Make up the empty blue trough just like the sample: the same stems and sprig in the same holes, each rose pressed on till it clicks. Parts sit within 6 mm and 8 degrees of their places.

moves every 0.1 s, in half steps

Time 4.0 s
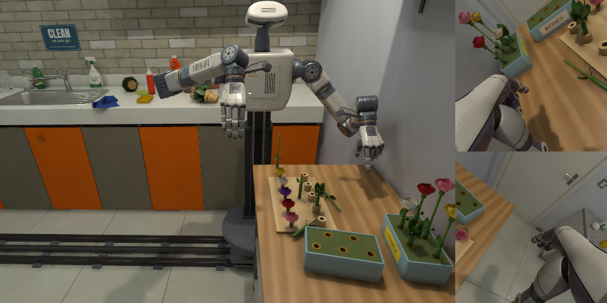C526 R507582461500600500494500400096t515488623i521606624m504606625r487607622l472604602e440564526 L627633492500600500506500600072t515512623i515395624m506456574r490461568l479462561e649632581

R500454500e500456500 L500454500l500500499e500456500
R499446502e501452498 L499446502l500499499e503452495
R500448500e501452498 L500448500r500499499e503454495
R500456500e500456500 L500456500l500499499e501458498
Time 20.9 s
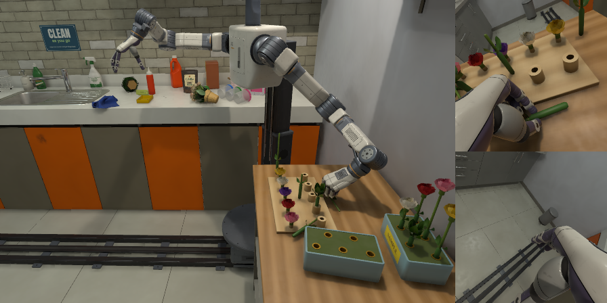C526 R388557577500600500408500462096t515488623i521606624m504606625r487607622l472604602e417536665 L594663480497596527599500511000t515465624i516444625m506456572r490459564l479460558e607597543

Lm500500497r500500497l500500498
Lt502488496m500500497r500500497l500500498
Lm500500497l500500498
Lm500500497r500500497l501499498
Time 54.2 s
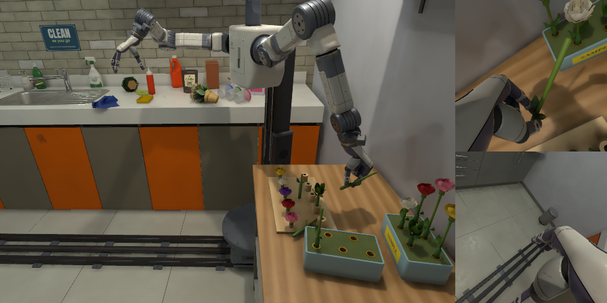C526 R388557577500600500408500462096t515488623i521606624m504606625r487607622l472604602e417536665 L600633451470595490405470503002t515466624i516443626m507455566r490458558l479459552e561507478

L464484415467522499500
L464484418468522497500t501492498i501508498
L466484419468522497500t501493498i501507498
L465486416467522499500t501494498i501506498
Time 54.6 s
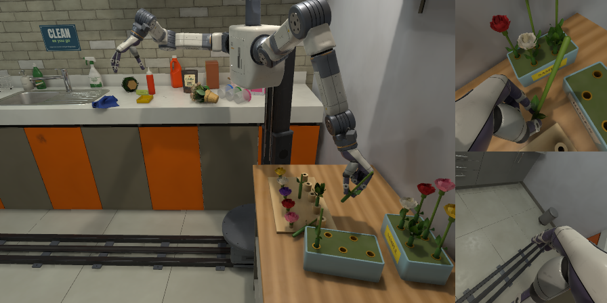C526 R388557577500600500408500462096t515488623i521606624m504606625r487607622l472604602e417536665 L592629433468591473407475526002t516466624i516443626m507455566r490458559l478460553e558507478

L464486415467522499500
L465488416468522497500t501492498i501508497r500500499e506518495
L465488416468522497500t500491498i501509497m500500499l500499499
L465490416467522499500t500492498i501507498
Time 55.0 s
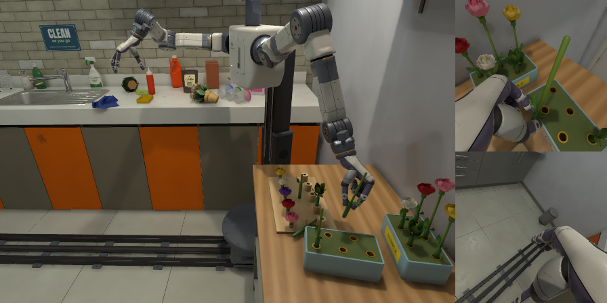C526 R388557577500600500408500461096t515488623i521606624m504606625r487607622l472604602e417537665 L584627414464583458412485545002t516466624i516443626m507455565r490458558l478459553e560511477

L465492416467522499500t500491497i501508497r500500499
L465504420468522497500t501490497i502510497m500500498r500499498l500500499
L467518424470520499500t501489497i502512496
L475530444476516500500t501488496i502513495
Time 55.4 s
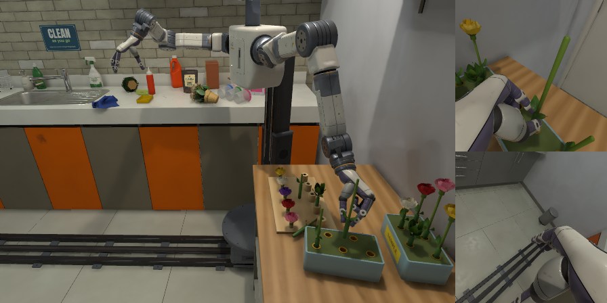C526 R388557577500600500408500461096t515488623i521606624m504606625r487607622l472604602e417537665 L577628397457573447420497560001t515465624i516443626m507455563r490457556l478459552e564521475

L487536469486508500500t501487496l501499499
L495530489
L499516497497500501500t501489496i502511496
Lt501493498i501507498
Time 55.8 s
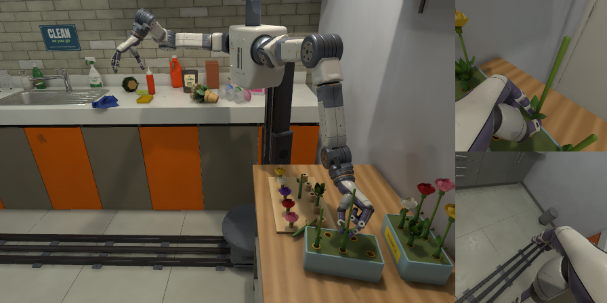C526 R388556577500600500408500461096t515488623i521606624m504606625r487607622l472604602e417537665 L576633394456571445422500562001t515465624i516444626m507455563r490457556l479458551e569529474

Lt501494498i501506498m499500501r499500501l500501501
Lr500501501l500501502
L502502501i501506498m500501502r500501502
L502502504503500502500
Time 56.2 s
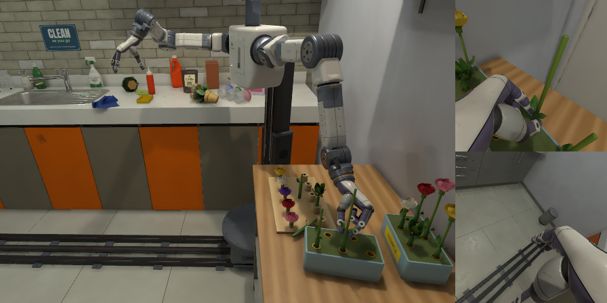C526 R388557577500600500408500462096t515488623i521606624m504606625r487607622l472604602e417537665 L576633395456570445422500562001t516466624i516443626m506456565r490458558l478459552e569529474

L502504504
L502504501
L502508501
L500510500
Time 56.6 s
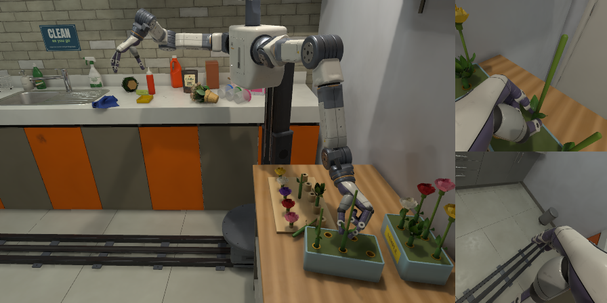C526 R388557577500600500408500462096t515488623i521606624m504606625r487607622l472604602e417537665 L576634395455571445422498562001t516466624i516443626m507456565r490458558l478459553e569530474

L500510500
L500510500
L500512500
L500512500
